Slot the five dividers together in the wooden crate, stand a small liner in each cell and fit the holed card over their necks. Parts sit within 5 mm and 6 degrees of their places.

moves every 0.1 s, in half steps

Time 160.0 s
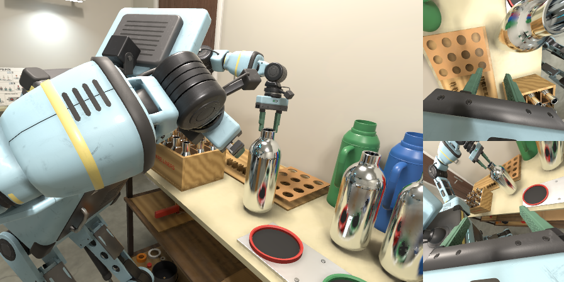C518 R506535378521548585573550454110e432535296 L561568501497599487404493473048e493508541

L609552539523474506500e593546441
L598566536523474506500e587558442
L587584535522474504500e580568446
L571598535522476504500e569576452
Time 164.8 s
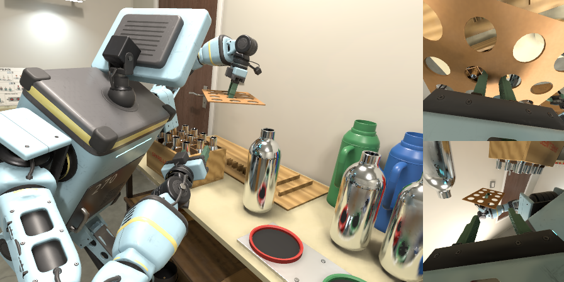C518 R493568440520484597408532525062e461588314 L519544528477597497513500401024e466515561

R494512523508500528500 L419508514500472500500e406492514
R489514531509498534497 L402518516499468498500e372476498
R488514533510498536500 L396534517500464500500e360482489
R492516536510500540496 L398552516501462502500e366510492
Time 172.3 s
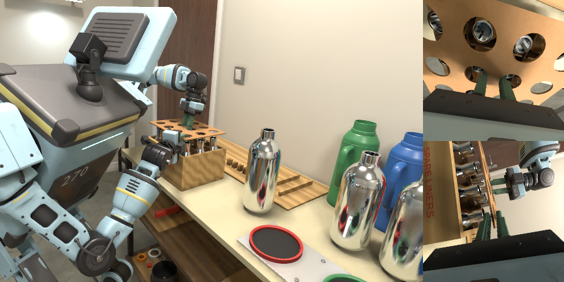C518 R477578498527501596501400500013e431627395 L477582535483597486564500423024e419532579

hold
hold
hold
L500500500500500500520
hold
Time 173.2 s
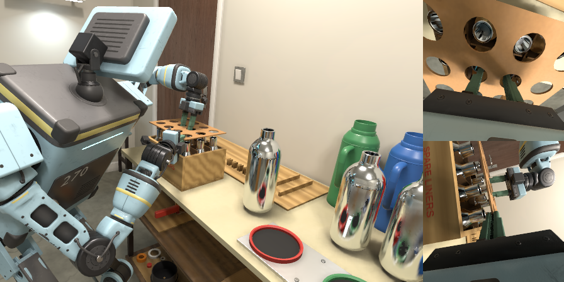C518 R477578498527501596501400500003e431627395 L477582535483598486564500423044e419532579

R502510499 L500478500
R502516499 L498472501
R500518500 L500472500
R500512500502498499500 L500478500
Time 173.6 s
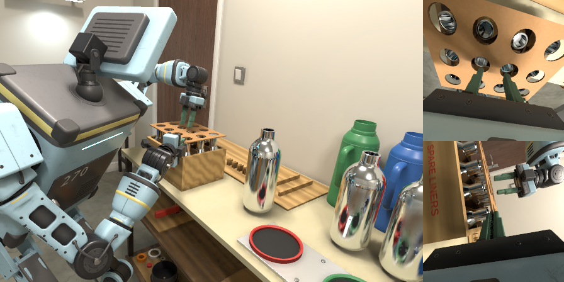C518 R478582498527500596501400500003e430628393 L477576535483598486564500423044e419531579

R500506500 L500488500
L500494500
hold
hold
hold
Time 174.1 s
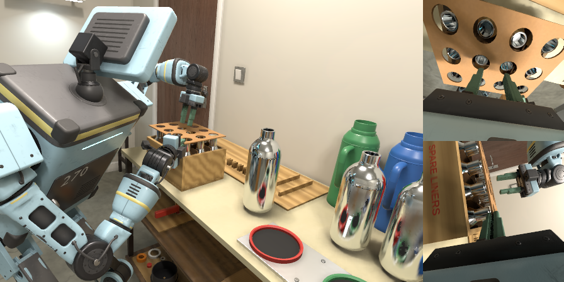C518 R478582498526500596500400500003e430628393 L477575535483598486564500423044e419531579

R499504498 L505502504502500499482
R499510498500502500500 L510504510503500496465
R500514500 L513506511504500495500
R500518500 L513508511504500495477
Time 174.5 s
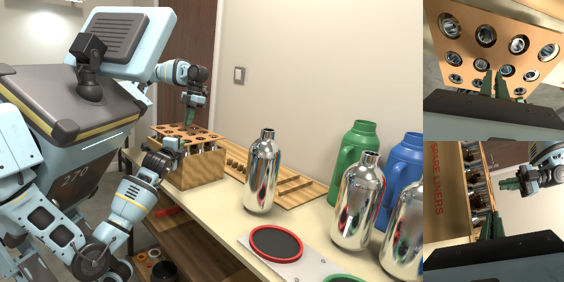C518 R478584498527500596500400500003e429629392 L479576537485598488564500423002e419531579

R500522500 L515510510503500494500
R500526500 L512514510503500494500
R500526500 L512516510504500495500
R500524500 L513518511504500495500
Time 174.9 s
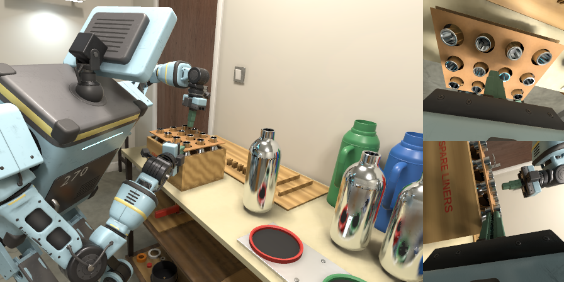C518 R478590498527500596500400500003e427630390 L482579539489599491564500423000e419531579

R501518502 L513522511504500495500
R500510500 L512522510504500495500
R500504500 L508514507
hold
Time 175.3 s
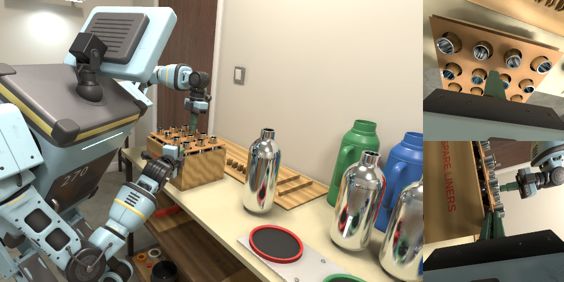C518 R478591498527500596500400500003e427631389 L484583541491599493564500423000e420531579

hold
hold
R498502501 L500528500
R496500502 L503556501e500510504
L501556502e500510504
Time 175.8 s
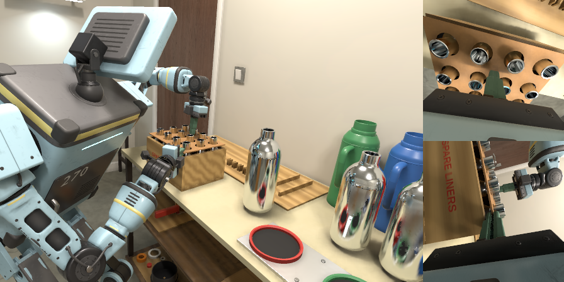C518 R477591498527500596500400500003e427631390 L484589541491599493564500423000e420532580

R498498501500500500510 L501540502e499504503
R500492500 L500520500e503502501
R499490498 L500520500
R498494488
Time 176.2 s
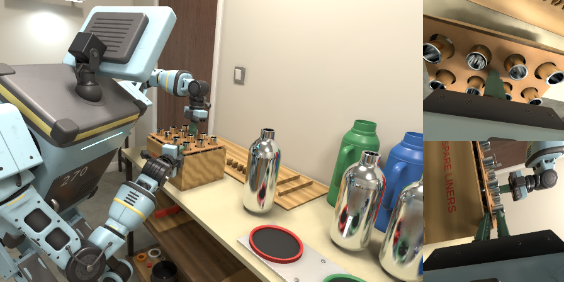C518 R477591498527501596500400501014e427630390 L484592541492600494564500423000e420533580

R495494473e504502473
R492494455e500506457
R489492440502500499516e491508448 L498514501
R486488435 L496482502
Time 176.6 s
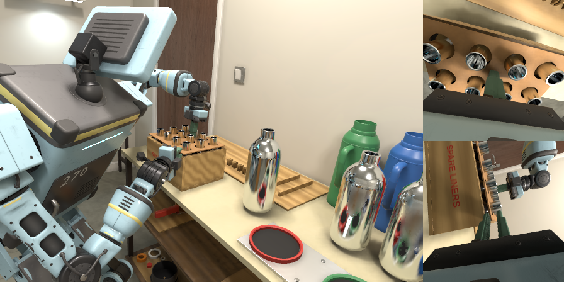C518 R475590489527500596500400500023e426632382 L484592541493600494564500423000e420533580

R483492439498500501527 L498444501498500501525
R484486445 L497420499
R486484453500498500516 L497420499500500500540e504496500
R491486466 L498434501501500502533e509498500
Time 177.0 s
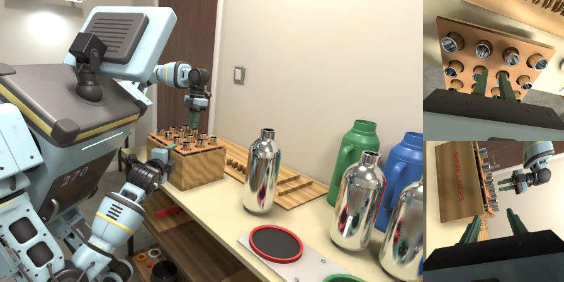C518 R472587477527501596501400500060e423632372 L484577541492599493564500423032e419531579

R495490478 L500450500501500502528
R496496488 L500464500
L500474500e500484496
R500500500 L500488500e495486496
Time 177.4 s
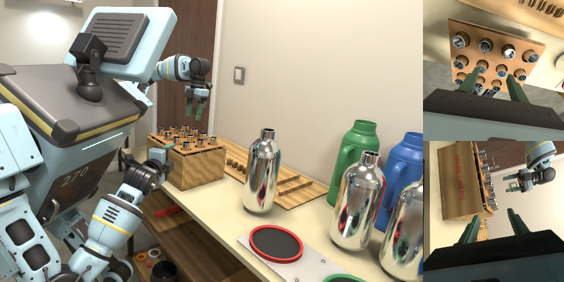C518 R471586474527501596501400500060e423632370 L484569541492599494564500423060e421530579

hold
L500500500
hold
hold
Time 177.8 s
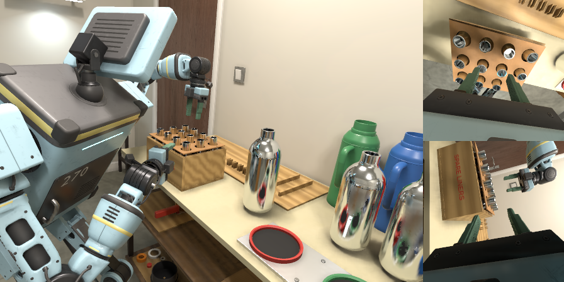C518 R471586474526501596501400500060e423632370 L484568541492599494564500423060e421529578

hold
hold
hold
hold
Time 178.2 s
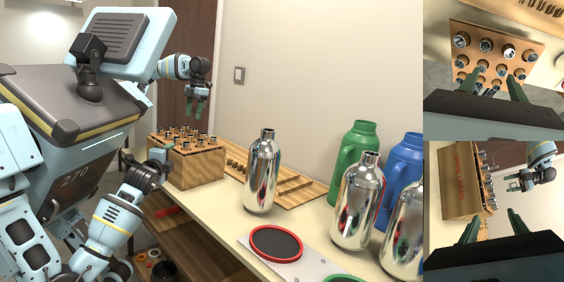C518 R471586474526501596501400500060e423632370 L484568541492599494564500423060e421529578

done
